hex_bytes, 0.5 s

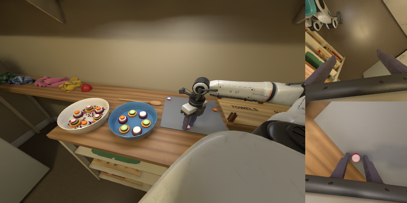R 203 468 376, 0 100 0, 85 0 52, 43. L -487 107 -220, 0 100 0, -73 0 -68, 128. Base. Head -43 38. Camera 1342, 0 61 79, 100 0 0

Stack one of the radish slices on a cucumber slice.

7FF8028157E77EF801B1C800800800800800800000800800800800800
